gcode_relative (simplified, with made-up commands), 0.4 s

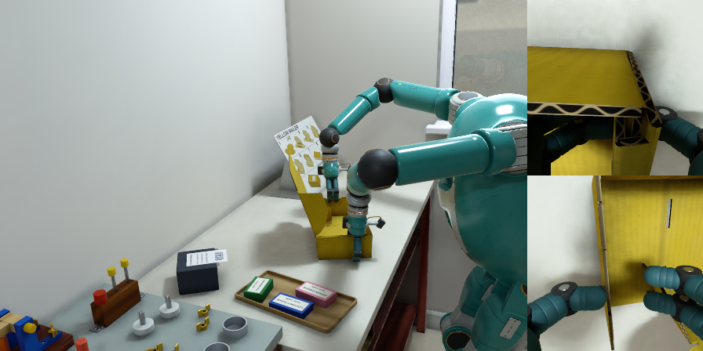R 485 -229 64, -2 17 -99, -13 98 17, 28, tips 0 -15 122, 12 30 131, -12 30 130. L 404 74 -2, 7 0 -100, -13 99 -1, 3, tips 0 15 127, 12 -6 125, -12 -5 127. Base. Camera 394 1382 693, 19 -93 -30, -98 -18 -7

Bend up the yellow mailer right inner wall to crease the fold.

T1 G91 G1 X0.0 Y0.0 Z0.0 A0.0 B0.0 C0.0 S44.1
T1 M100 (thumb) 0.0 -12.4 4.0
T2 G91 G1 X0.0 Y0.0 Z0.0 A0.0 B0.0 C0.0 S0.0
M100 (base) 0.1 -0.2 0.0
